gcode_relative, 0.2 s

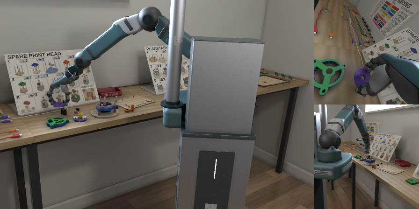R 174 685 70, 0 1 -100, 18 98 1, 51, tips 15 14 124, 24 80 126, 7 81 125. Base. Camera -1191 221 558, 94 1 -33, 2 -100 4

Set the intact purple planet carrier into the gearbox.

G91 G1 X12.9 Y-40.9 Z17.3 A0.0 B0.3 C-2.2 S36.0
